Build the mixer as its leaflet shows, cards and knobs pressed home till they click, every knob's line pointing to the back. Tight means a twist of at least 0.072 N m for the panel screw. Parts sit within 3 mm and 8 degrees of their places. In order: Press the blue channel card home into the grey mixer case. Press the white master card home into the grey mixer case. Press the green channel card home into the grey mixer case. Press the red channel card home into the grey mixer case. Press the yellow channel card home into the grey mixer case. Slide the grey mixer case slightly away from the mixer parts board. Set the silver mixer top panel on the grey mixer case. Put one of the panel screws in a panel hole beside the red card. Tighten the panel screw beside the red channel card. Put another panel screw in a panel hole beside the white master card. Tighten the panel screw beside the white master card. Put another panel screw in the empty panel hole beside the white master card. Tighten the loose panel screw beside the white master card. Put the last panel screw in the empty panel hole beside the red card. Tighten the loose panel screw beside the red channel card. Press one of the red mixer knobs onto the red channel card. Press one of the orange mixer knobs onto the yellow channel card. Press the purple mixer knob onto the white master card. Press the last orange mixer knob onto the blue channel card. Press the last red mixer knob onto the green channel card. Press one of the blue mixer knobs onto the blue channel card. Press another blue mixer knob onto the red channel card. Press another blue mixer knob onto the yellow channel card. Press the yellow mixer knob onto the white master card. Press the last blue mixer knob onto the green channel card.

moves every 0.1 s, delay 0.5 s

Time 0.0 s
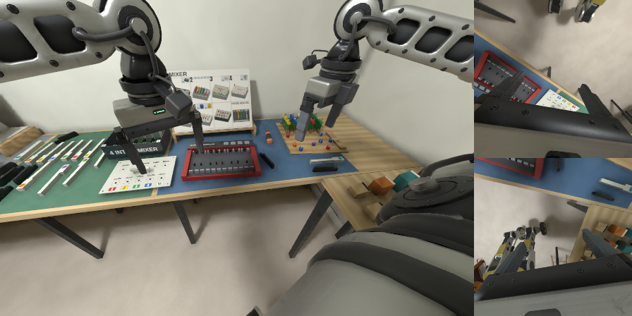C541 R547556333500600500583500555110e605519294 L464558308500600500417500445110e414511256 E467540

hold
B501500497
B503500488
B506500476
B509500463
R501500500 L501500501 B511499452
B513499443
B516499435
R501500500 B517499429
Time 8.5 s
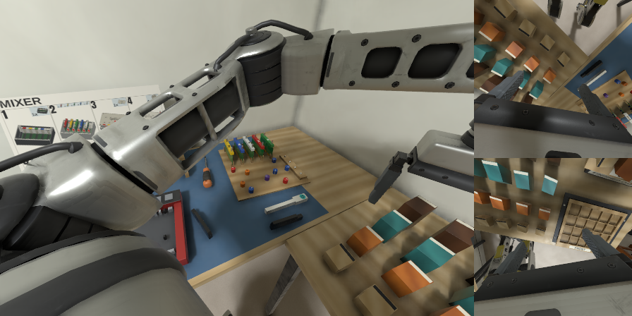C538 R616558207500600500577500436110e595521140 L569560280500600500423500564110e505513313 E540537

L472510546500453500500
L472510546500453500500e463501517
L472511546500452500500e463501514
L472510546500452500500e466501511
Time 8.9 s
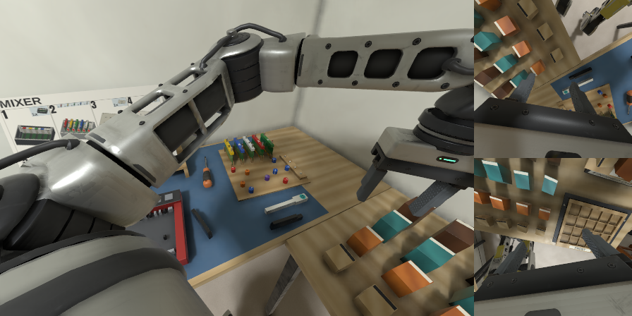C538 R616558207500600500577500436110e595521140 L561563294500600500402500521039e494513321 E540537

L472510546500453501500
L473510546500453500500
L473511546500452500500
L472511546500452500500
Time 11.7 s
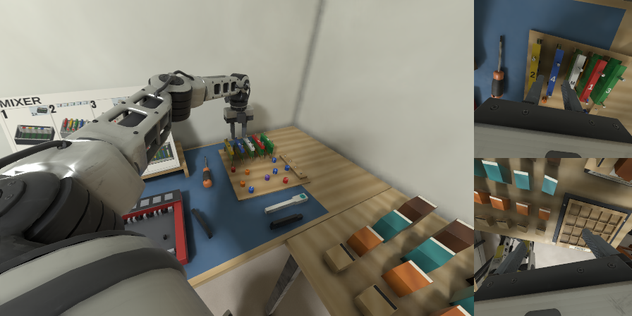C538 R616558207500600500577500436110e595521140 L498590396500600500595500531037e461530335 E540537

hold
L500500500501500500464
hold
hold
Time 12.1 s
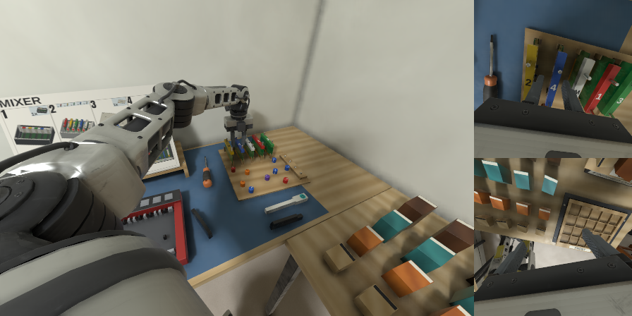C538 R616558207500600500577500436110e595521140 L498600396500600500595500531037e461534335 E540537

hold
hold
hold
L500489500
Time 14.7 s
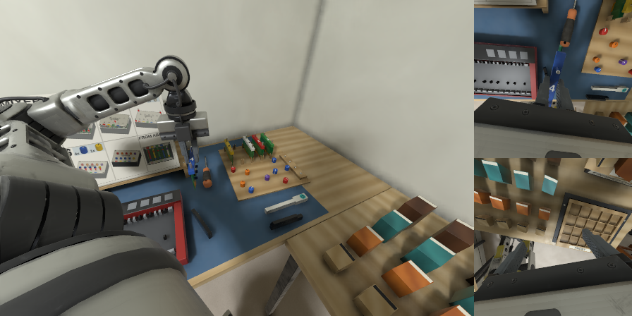C538 R616558207500600500577500436110e596521140 L464572329501600497598499519015e398539308 E540537

hold
hold
B498500502
B490500510
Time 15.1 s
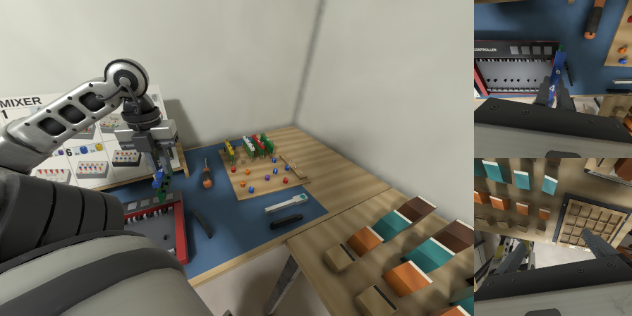C538 R616558207500600500577500436110e596521141 L447572320501600495599499513015e389547291 E540537

B476499525
L498499498 B460499540
R498499499 B449498552
B443497557
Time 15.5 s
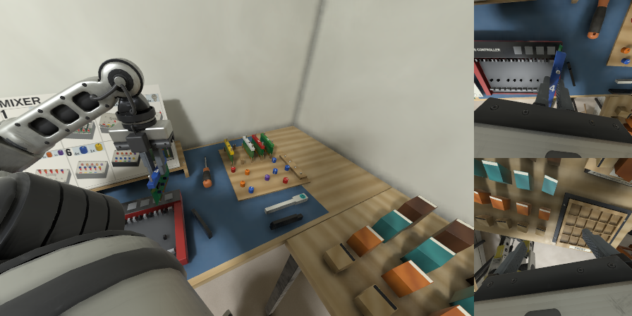C538 R616558207500600500577500436110e596521140 L447572320501600494599500513015e389547291 E540537

L499500500 B444497557
R501500500 B451498551
B463498539
L502500501 B478499523
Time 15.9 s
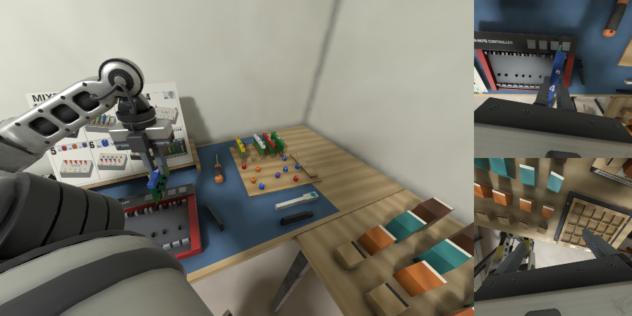C538 R616558207500600500577500436110e595521140 L446572320501600494599500513015e389547291 E540537

R502502500
R501501500 L503500502
hold
hold
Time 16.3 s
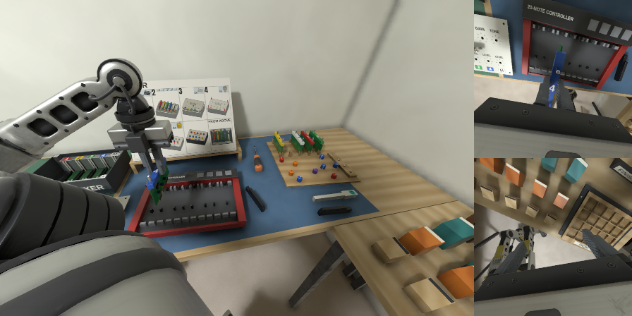C537 R616557207500600500577500436110e596522141 L446572320501600495599499513015e388548288 E540537

hold
hold
hold
L489500505
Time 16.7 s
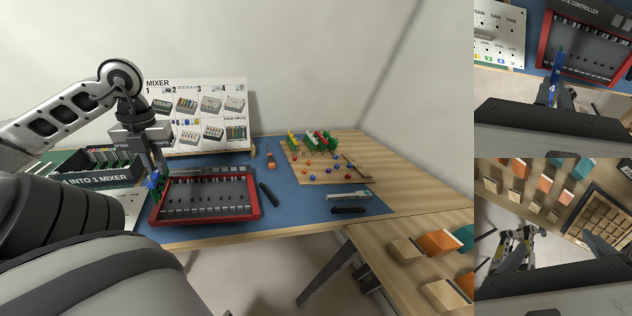C538 R616558207500600500577500436110e596521140 L447572320501600494599500513015e389547291 E540537

L476500511e493499484
L462500518e489494475
L452500524e490486475
L446500529e490477476
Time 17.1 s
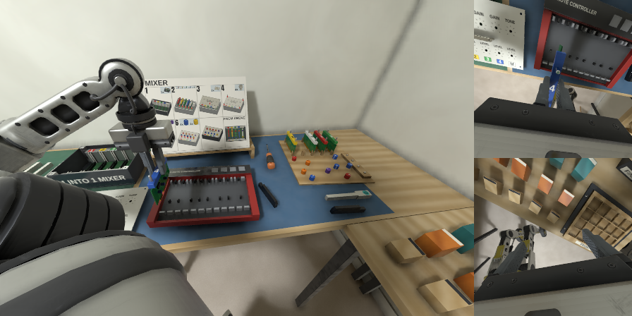C538 R616558207500600500577500436110e596521140 L447572320501600494599500513015e389547291 E540537

L444499533e493469485
L445499537501499501500e498467494
L447499539e502466504
L449500542e506474516
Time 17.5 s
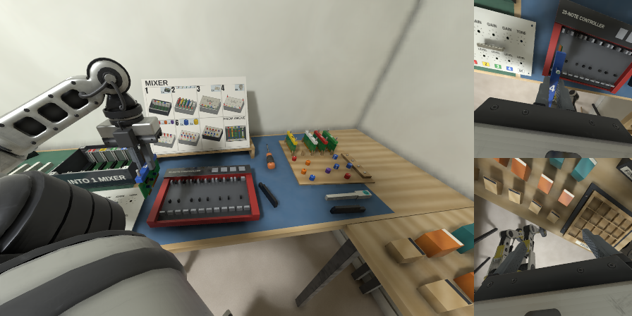C538 R616558207500600500577500436110e596522140 L435572326502600494599499513015e387547285 E540537

L450500543e509489527
L452500544e512500533
L454500543e516504539
L460502538e519507540
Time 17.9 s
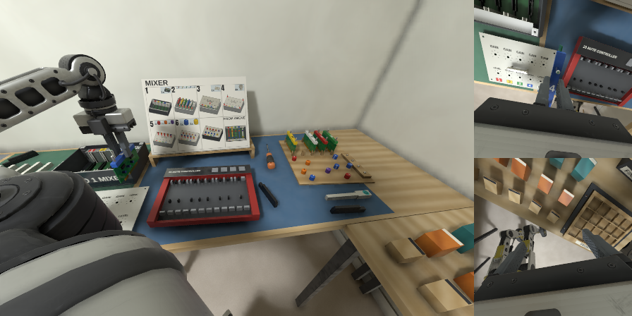C538 R616558207500600500577500436110e596522141 L411572340501600494599500514015e384535278 E540537

L465503534501500501500
L473510526
L484521516
L493526508500500501500
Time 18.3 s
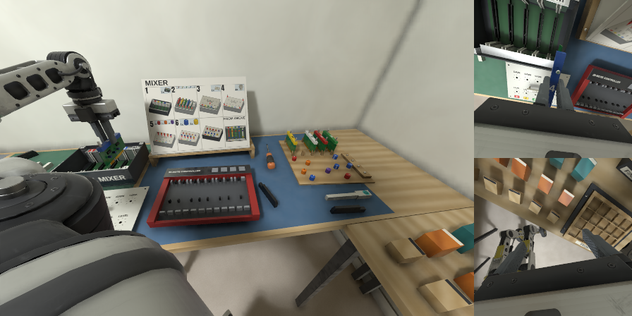C538 R616557207500600500577500436110e596522141 L390572358502600494599499514015e387529288 E540537

L498525503
L500518500
L500508500
hold
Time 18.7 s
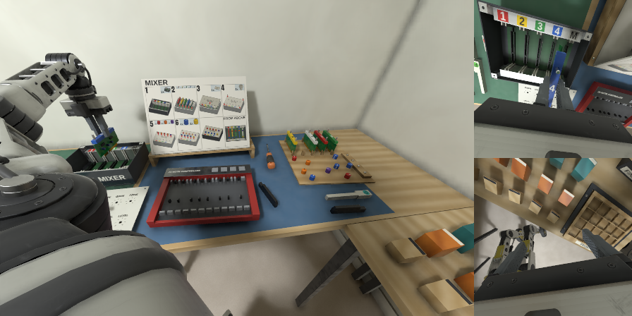C538 R616557207500600500577500436110e596522141 L377575371501600495599499514015e396532305 E540537

hold
hold
hold
hold
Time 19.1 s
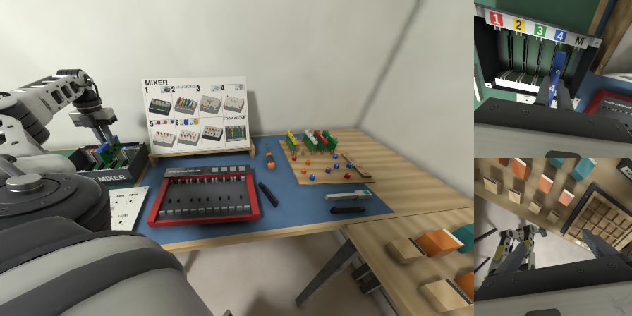C538 R616557207500600500577500436110e596522141 L375584372501600494599500514015e397533306 E540537

L501499501
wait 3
L499505499
L498510499501500500500
L498511499
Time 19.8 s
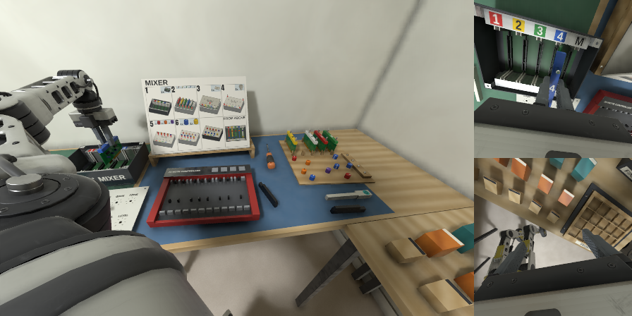C538 R616557207500600500577500436110e596522141 L376584372501600495599500514015e398533307 E540537

L499508499
L500504501
L500501502501500500500
L500503501503500501500
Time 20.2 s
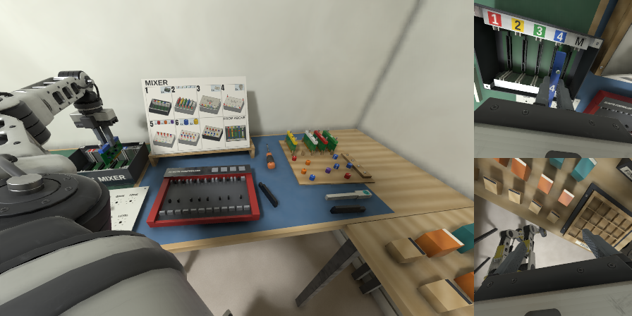C538 R616557207500600500577500436110e596522141 L375586372501600495599500514015e397533306 E540537

L500508499505500501500
L500517498504500500500
L501523498
L501524499
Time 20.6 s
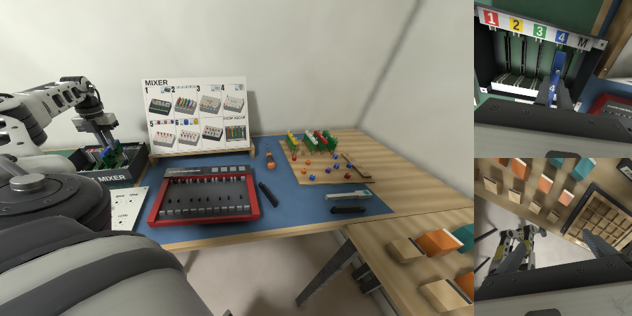C538 R616557207500600500577500436110e596522141 L375588372501600496599500514015e397533306 E540537

L500521500
L500518501
L500520501
L500518501500500500500
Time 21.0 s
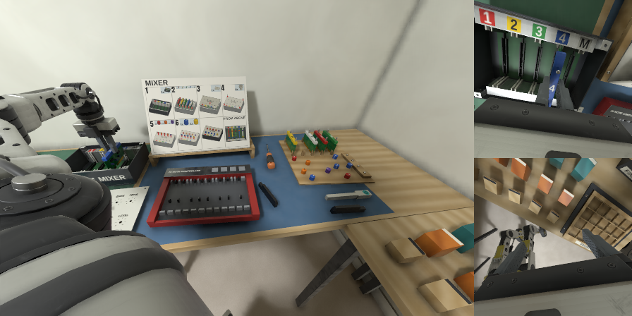C538 R616557207500600500577500436110e596522141 L375595371500600501599500514015e394532302 E540537

hold
hold
L501508500
L501500500
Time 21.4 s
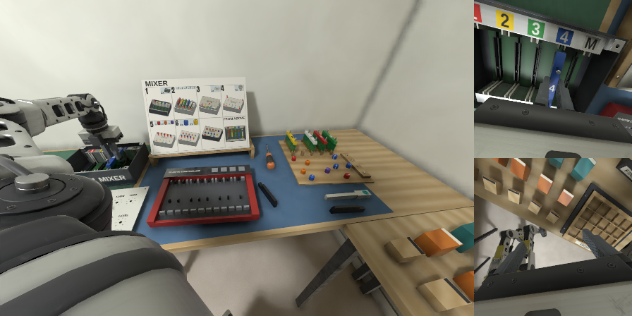C537 R616558207500600500577500436110e595522141 L374599372500600501599500514015e394533304 E540537

L500498500
L500498500498500500520
hold
L500498500499500500500
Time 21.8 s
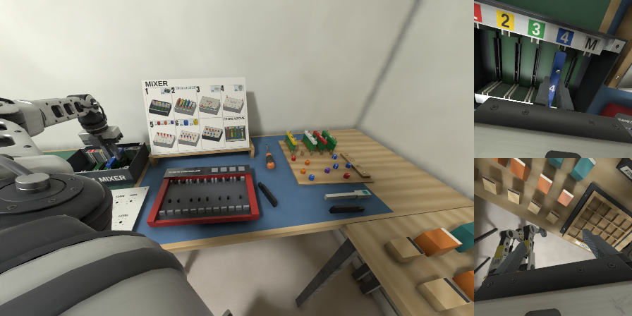C537 R616558207500600500577500436110e595522142 L374599372500600503599500515015e394532304 E540537

hold
L500498500
L500488500
L503477498
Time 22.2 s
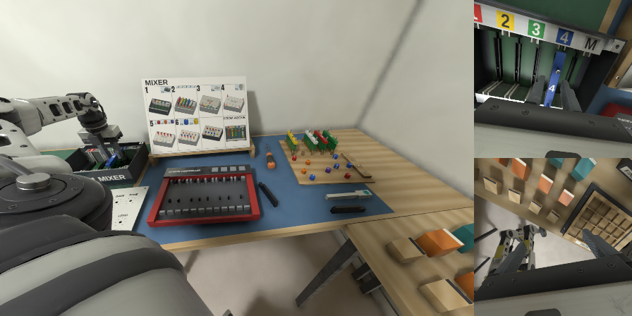C538 R616557207500600500577500436110e596522141 L375599372500600502599500514035e394532302 E540537

L514471490500499500503e489494482
L528472481500497500500e485489472
L541482472500495500500e484487466
Re499498500 L549494465499494500500e486487466
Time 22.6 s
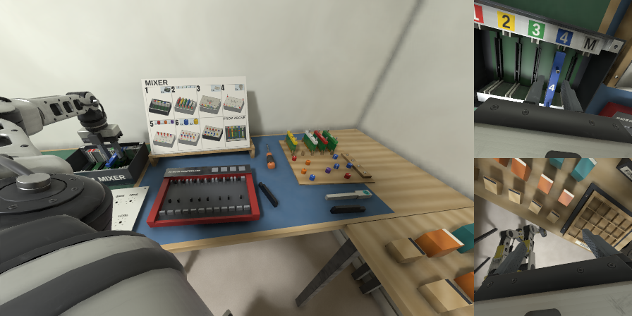C538 R616557207500600500577500436110e596522141 L375597372500600501599500514035e394532302 E540537

L554500463499494499500e489490468
L554501463500494499500e493490475
L556501464499493499500e495493480
L558501466499493499500e498496490
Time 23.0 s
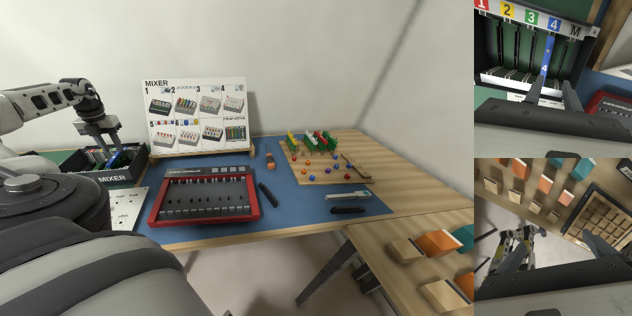C538 R616557207500600500577500436110e596522141 L383587366500600501598500517038e391529295 E540537

L560501471499492499500e500499500
L561501475499492499500e503501511
L563501481499491499500e507505524
L564501485499491499500e511508534
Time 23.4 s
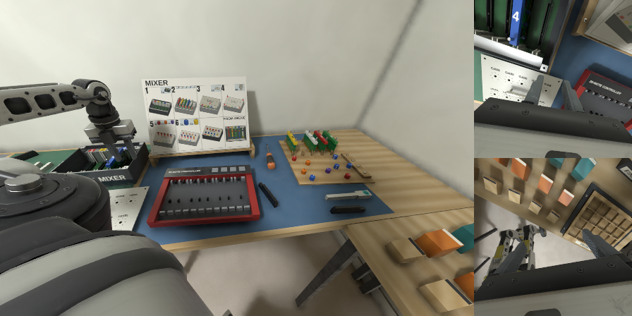C538 R616557207500600500577500436110e596521141 L405586351499600502597500526038e386524282 E540537

L562501490499491499500e516514542
L556501494499491500500
L543500497499493500500
L529500498500495499500
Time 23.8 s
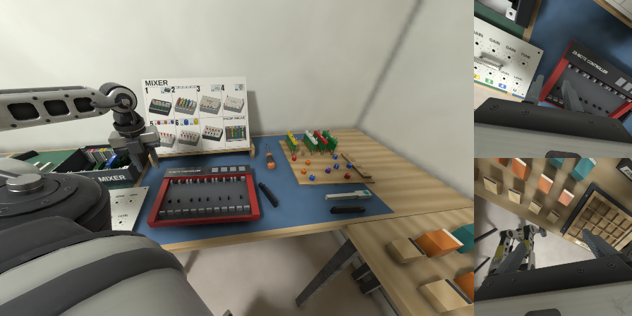C538 R616557207500600500577500436110e596521141 L431586339500600501593500537038e386523281 E540537

L514500499
hold
hold
hold
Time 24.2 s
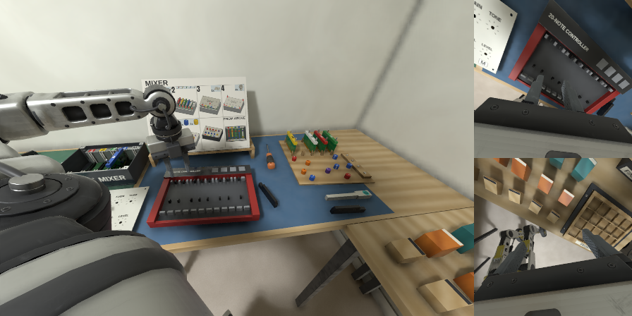C538 R616558207500600500577500436110e596521140 L457586335499600500587501549038e394530301 E540537

hold
hold
L500501500
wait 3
B503500496
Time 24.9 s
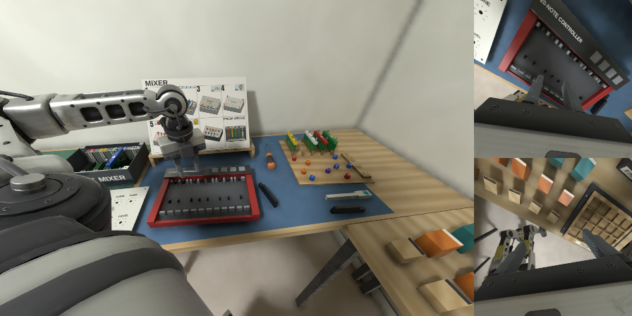C538 R616558207500600500577500436110e596521140 L461586335500600500586500551038e396531304 E540537

B509500486
B518499470
R501501500 B526499455
L502500501 B533498443
B539498434
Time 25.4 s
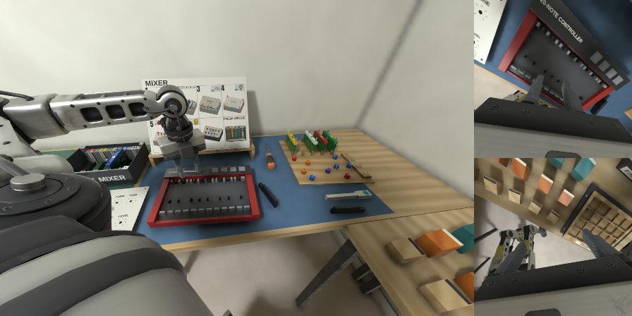C538 R616558207500600500577500436110e596522141 L461586335500600500586499551038e396531304 E540537

R500500499 B542498429
L501500500 B542498428
B540497431
B537497438
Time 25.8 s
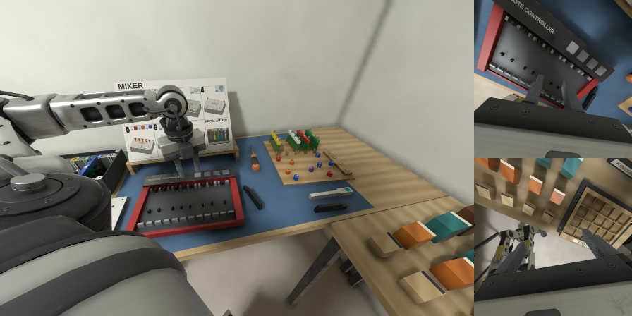C538 R616558207500600500577500436110e596521141 L461586335500600500586499551038e393531300 E540537

B531498448
R500500500 B523499460
L498500499500500500500 B514500475
R499500500 B505500490
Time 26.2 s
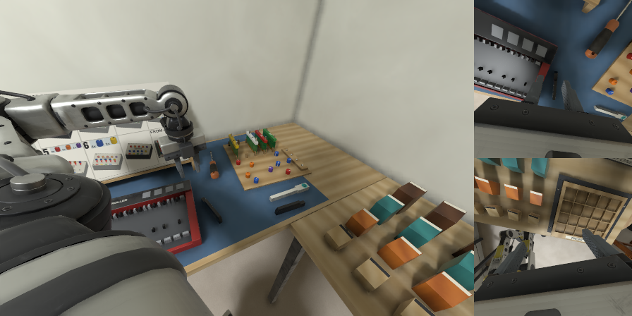C538 R616558206500600500577500436110e596521141 L461586335500600500586500551038e392531300 E540537

R499500501 L498500499
hold
hold
hold
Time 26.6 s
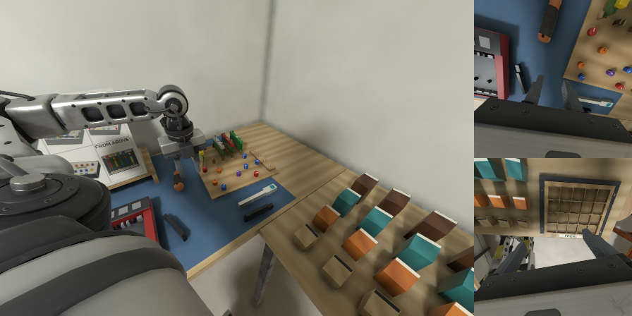C538 R616558207500600500577500436110e595521140 L461586335500600500586500551038e394531302 E540537

L502500513
L504500528
L508500546500501500500
L510500559
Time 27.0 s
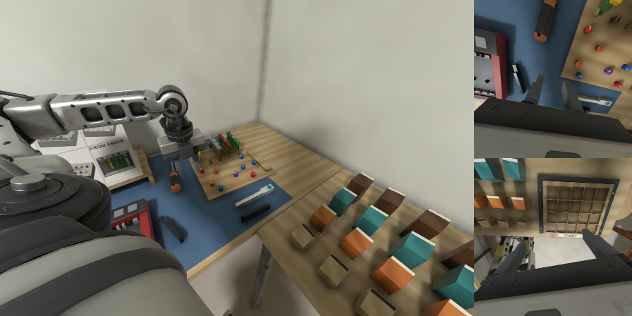C538 R616558207500600500577500436110e596521140 L461586335500600500586500551038e396531304 E540537

L511500566500501500500
L511500567
L511500567501501500500
L510500566
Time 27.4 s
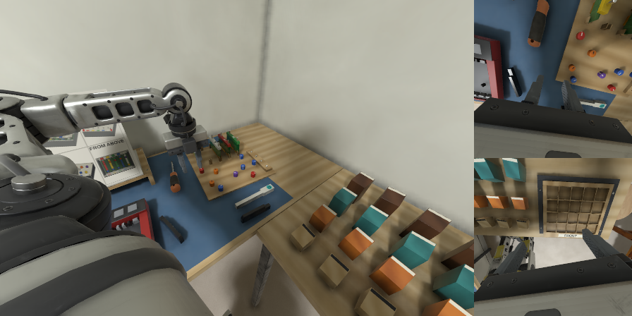C538 R616558207500600500577500436110e596521140 L462586343500600500586500551038e398533307 E540537

L509500558501501500500
L508499550
L507500542501501501500
L505506531
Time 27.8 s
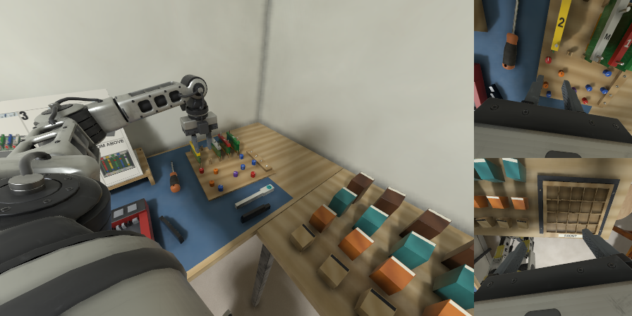C538 R616558207500600500577500436110e596521140 L466586370500600499587500550038e412540320 E540537

L503510519
L500507510
hold
L500500501
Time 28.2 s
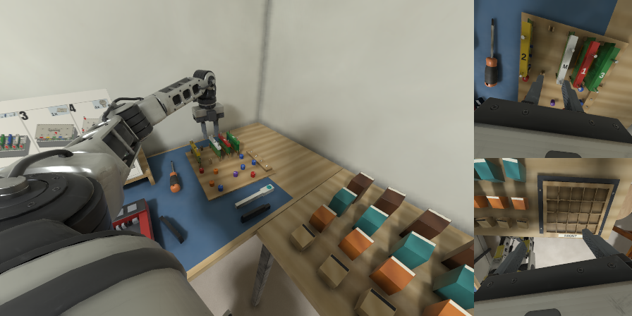C538 R616558207500600500577500436110e596521140 L470586394501600499587500549038e433544331 E540537

hold
hold
hold
hold
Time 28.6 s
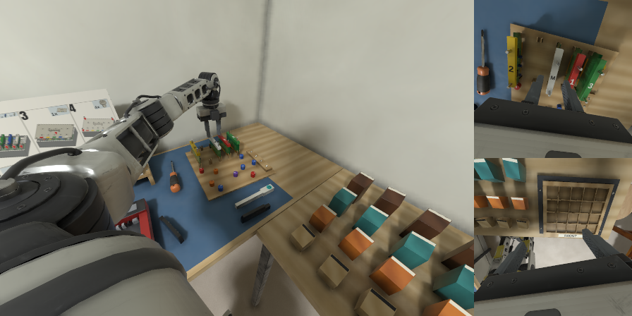C538 R616558207500600500577500436110e596521140 L471590401500600499588500548038e445542334 E540537

hold
L499507499
L498515499
L498519499
L500518499
L500515499
L500512500
